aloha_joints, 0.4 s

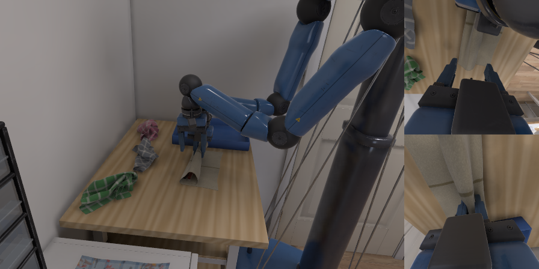R joints -14 5 95 0 -100 -65, 453 -119 30, 0 1 -100, 98 -18 0, 18. L joints -28 20 90 2 -115 -70, 479 -1 122, -9 1 -100, -99 14 9, 66. Torso joints 780. Base. Camera 480 828 583, -3 -90 -44, -100 0 6
[-0.484, 0.358, 1.574, 0.032, -2.013, -1.214, 0.71, -0.249, 0.079, 1.664, 0.007, -1.743, -1.143, 0.20, 0.780, 0.000, 0.000, 0.000]

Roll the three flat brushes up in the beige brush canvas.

[-0.497, 0.320, 1.578, 0.015, -1.953, -1.225, 0.67, -0.248, 0.079, 1.665, 0.008, -1.743, -1.143, 0.16, 0.780, 0.000, 0.000, 0.000]
